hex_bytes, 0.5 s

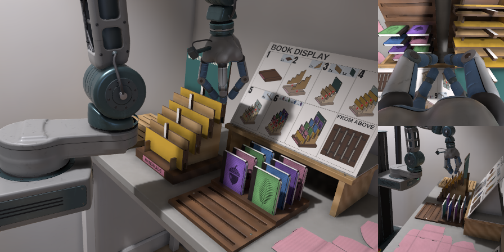R 112 226 841, 16 98 12, 9 -14 99, 24, tips 0 -22 157, 22 0 157, 0 21 157, -21 0 157. Base. Camera 492, 3 36 93, 100 -8 0

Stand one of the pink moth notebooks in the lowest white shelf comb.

5D1609C9C94C9677DBD8C800800800800800800800800800800800800800800800
